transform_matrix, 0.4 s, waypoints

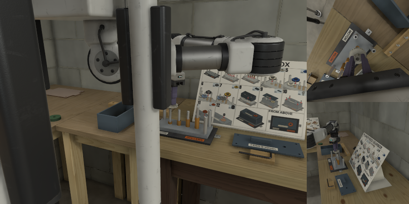R 572 -32 119, 0 1 -100, 63 77 0, 19. Base. Camera -257 -343 399, 86 41 -31, 42 -91 -1
matrix: -0.773 0.635 0.000 0.572 0.635 0.773 0.006 -0.032 0.004 0.005 -1.000 0.119; gripper: 0.019
base: 0.000 0.000 0.000

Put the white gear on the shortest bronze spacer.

matrix: -0.772 0.635 -0.002 0.570 0.635 0.772 0.007 -0.030 0.006 0.004 -1.000 0.107; gripper: 0.000
